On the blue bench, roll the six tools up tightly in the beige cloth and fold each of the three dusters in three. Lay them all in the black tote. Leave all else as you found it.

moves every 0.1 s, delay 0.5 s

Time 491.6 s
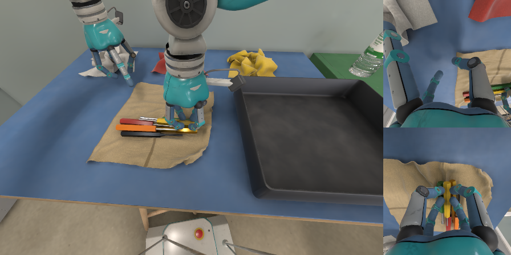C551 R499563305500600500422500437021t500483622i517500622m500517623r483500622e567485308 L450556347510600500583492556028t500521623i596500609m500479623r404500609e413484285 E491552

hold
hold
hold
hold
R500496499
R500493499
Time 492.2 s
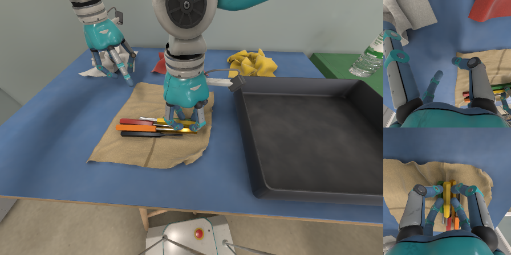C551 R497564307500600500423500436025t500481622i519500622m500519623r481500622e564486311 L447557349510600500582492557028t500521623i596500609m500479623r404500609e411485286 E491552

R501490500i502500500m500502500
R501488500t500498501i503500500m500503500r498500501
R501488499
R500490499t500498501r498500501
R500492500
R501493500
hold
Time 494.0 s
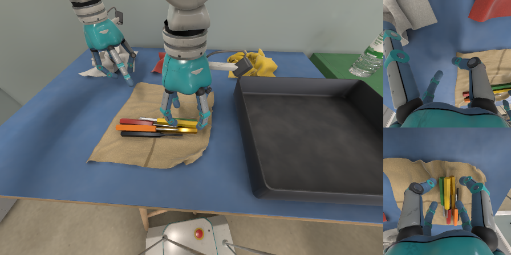C551 R497557308500600500423500436101t500443627i570500624m500557627r429500624e565482312 L447557349510600500582492557028t500521623i596500609m500479623r404500609e411485286 E491552

Ri504500496r494500495
R500497498500501500500t500510500i502500498m500491500 L499496497500502501500t500497499m500503499
R501496497500505500500t500513500m500488500 L498491493500505502500t500494498i498500502m500509497r502500501
R502494494500509500500t500512500m500489500r499500499 L496485487500508504500t500498499i499500500m500503499r500500499
R502492491500512500500t500508500i501500499m500490500 L495480480500511506500t500501501i500500499m500498501r499500499
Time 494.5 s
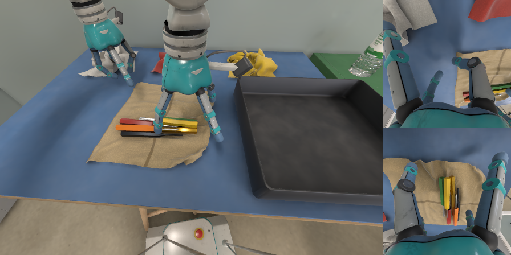C551 R497557308500600500423500436126t500427623i594500611m500573623r407500611e565482312 L447557349510600500582492557028t500521623i596500609m500479623r404500609e411485286 E491552

R502492490501515499500t500506500m500489500 L495481474501513505500t500503501m500496502
R503493488501516499500t500505500m500489500 L496487471501514504500i503500497
R503494488500515500500t500505500m500489500 L496493468500513502500
R503496490500515500500t500506500m500489500 L498497465499511501500i503500497
R503498490500516500500t500507500m500489500e502501500 L498499464499510500500
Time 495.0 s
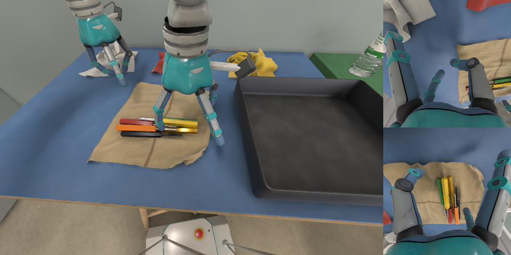C551 R497555305500600500416499446106t500441623i596500609m500560624r404500609e566482312 L445552344504600500589497546021t500518622i594500611m500483622r405500609e404481285 E491552

R503499487500516500500t500508500m500489500 L498498464500510499500
R503499486500515500500t500508500m500488500 L497498463500511500500
R503499486500515500500t500507500m500488500 L498499463499511500500
R503500487500516500500t500510500m500487500 L498500464499511500500i505500495
R503500489500516500500t500512500m500487500 L498501465500511500500
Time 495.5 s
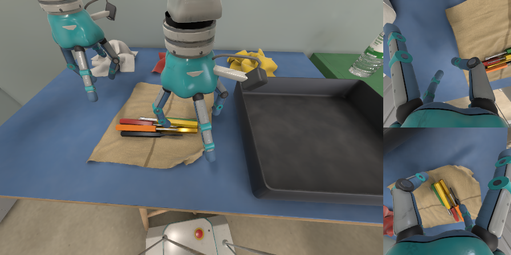C551 R499553300500600500403500474080t500450623i596500608m500543624r404500608e567482312 L443548326500600500597500525026t500520623i593500612m500481623r403500608e391477280 E491552

R503501489500515500500t500512500m500494500 L500504465500510500500
R503504486500515500500t500513499m500494499 L501508465499508500500i503500497
R503506486500515500500t500506500 L502511468499505500500i503500497e495505494
R502507489500514500500t500504498i498500501m500490496r501500501 L503513473500504500500
R502506492500511500500t500503500i501500500m500499500r499500500 L504512478500504500500
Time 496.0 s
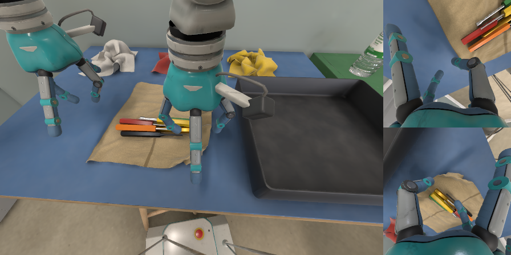C551 R503552291500600500400500505049t500464624i596500608m500526624r404500608e571485308 L445548305500600501600500502026t500520623i593500611m500481623r403500608e384475272 E491552

R501504494500508500500t500503499i501500500m500496499r500500501 L503509483500504499500
R501502496500505500500t500509497i499500502m500490496r504500503 L502505489
Rt500501501i500500501m500502501r501500500
R500499499t500504499i499500501m500495498r501500501
R500499499t500498502i501500499m500508503r497500498
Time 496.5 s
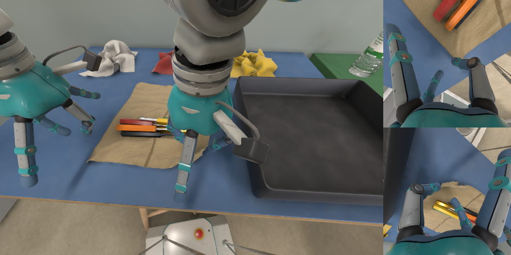C551 R504556284500600500405500532029t500476622i596500608m500518622r403500608e572490306 L446555288500600500600500490026t500520623i593500612m500481623r403500608e381479269 E491552

hold
R499499499500502500500m500502501 L500499499t500498500m500503499
R498500499500505500500t500505498i499500500m500492497r501500501 L501500499t500494498i502500498m500510496r503500503
R496500498501509500500t500503499i501500499m500497499r501500500 L502502499t500498499i503500497m500504498r501500500
R494500497501513500500t500508497i499500500m500490496r502500502 L502503499t500494497i502500498m500509496r503500502
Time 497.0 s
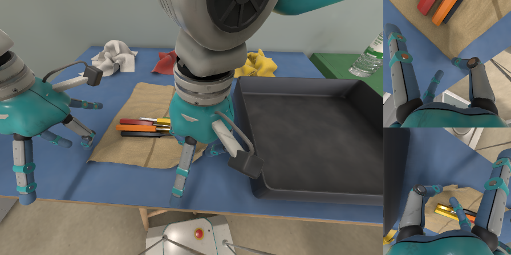C551 R504557284500600500406500535023t500480622i596500609m500516622r404500609e572491306 L446556287500600500599500489026t500520623i593500612m500481623r403500608e380480268 E491552

R492501497500515500500t500499501i502500498m500505502r499500499 L503504498500499500500t500502501i506500495m500496502r499500499
R492502497500515500500t500498502i503500497 L503504498r498500498
R493501498500515500500i503500497m500507503 L502504499i503500497r498500498
R492501497500515500500 L502504499500499500500i502500498r497500497
R492501497500515500500 L503504499
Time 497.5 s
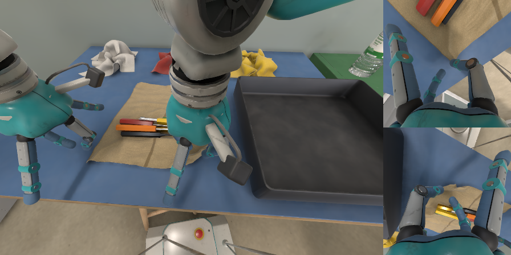C551 R502558283500600500413500550014t500485621i593500612m500512620r406500611e570493305 L447558286500600500599500490013t500515621i592500612m500488620r407500612e381481268 E491552

R492501497500515500500i506500495 L502504499i502500498r495500495
R493501497500515500500 L501504499i503500497
R493501497500515500500i503500497 L501504499r497500497
R493503498500514500500i502500498 L501504499r497500497
R494506498500511500500 L501504499
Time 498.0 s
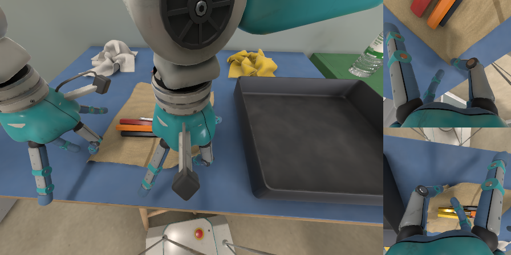C551 R498559282500600500429500571024t500482623i592500612m500519623r405500610e566498303 L448561286500600500600500491021t500518623i594500611m500483623r408500612e382484268 E491552

R496509498500506500500i502500498 L501504499
R498511499i503500497 L501504499
R500511499 L500503499
R500508499i502500498 L500502499
R499505499
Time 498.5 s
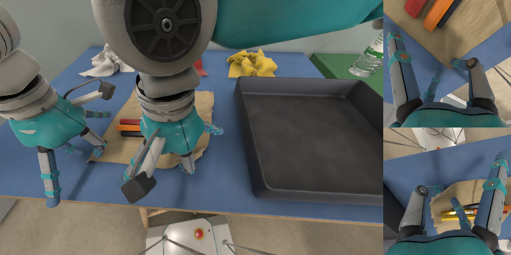C551 R494562281500600500451500587024t500481623i594500610m500519623r405500610e563502300 L449564286500600500600500491021t500518623i594500611m500483623r408500612e383486268 E491552

Lt500500501
R500500499500501500500
Ri502500498
Lt500501501
hold
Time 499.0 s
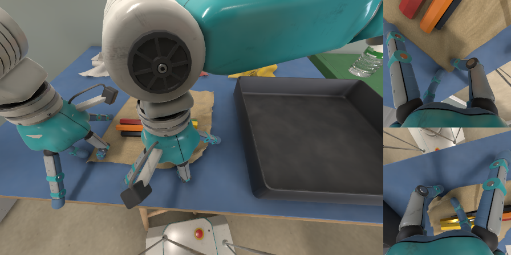C551 R494567281500600500452500588024t500481623i594500611m500518623r405500610e563505298 L449565286500600500600500491021t500517622i594500611m500483623r408500612e384487268 E491552

Ri502500498 Lt500502501
Rm500502501
Rt500505500i504500496m500496501 Lt500495500i502500498m500504500
hold
Rt500506500 Lt500495500m500505500
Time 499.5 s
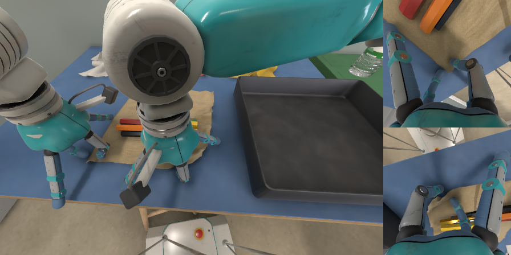C551 R493567281500600500452500588023t500482623i593500612m500518623r405500610e563505298 L449565286501600500600499491020t500517623i594500611m500483623r408500612e383487268 E491552

R501500499t500506500m500495500 Lt500495500m500505500
Rt500506500m500495500 L499501499t500495500m500505500
Rt500506500m500495500 Lt500499500m500505500
Rt500506500m500494500 Lt500501500m500505500
Rt500506500m500494500 Lm500505500
Rt500506500m500496500 Lm500506500
